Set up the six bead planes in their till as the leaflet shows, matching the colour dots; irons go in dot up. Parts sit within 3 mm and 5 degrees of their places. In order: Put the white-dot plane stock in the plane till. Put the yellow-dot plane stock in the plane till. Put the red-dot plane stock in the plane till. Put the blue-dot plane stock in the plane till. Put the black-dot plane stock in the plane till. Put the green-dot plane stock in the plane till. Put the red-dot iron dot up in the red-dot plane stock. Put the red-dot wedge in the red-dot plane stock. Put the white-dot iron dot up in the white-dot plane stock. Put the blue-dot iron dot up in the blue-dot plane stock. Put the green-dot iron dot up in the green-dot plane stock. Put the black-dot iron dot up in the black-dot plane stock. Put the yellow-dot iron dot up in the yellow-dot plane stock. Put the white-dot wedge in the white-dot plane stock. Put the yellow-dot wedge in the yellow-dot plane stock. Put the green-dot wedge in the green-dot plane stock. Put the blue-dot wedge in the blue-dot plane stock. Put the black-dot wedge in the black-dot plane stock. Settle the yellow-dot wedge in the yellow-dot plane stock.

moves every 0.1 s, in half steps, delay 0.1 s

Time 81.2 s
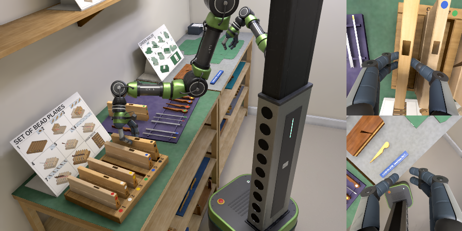C534 R578688721485594531589500545022t500480646i512519647m488519647e629669637 L437714529530595491455506411018t500519644i512483646m488483646e514664560

L504508500503500508500
L508512497506500511500
L513514495506500511500
L514512493507500510500t500481492i500520491m500515495
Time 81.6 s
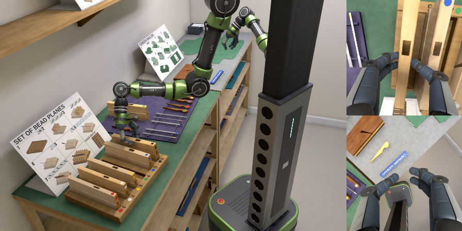C534 R578688721485594531589500545022t500480646i512519647m488519647e629669637 L438716528526596493455506411018t500519644i512483646m488483646e516665560

L511508496504500506500
L508502497
hold
hold
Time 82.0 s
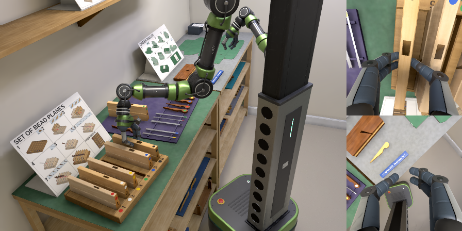C534 R578688721485594531589500545022t500480646i512519647m488519647e629669637 L439717528522597495454506411019t500519644i512484646m488483646e520666559

L504500500t500485495i500515494m500511496
L504502500t500495498i500505498m500504499
Lt500501500i500499500m500499500
Lt500502500i500498500m500498500
Lt500503500i500497500m500497500
Lt500503500i500496500m500496500
L503498499t500506500i500493500m500493500
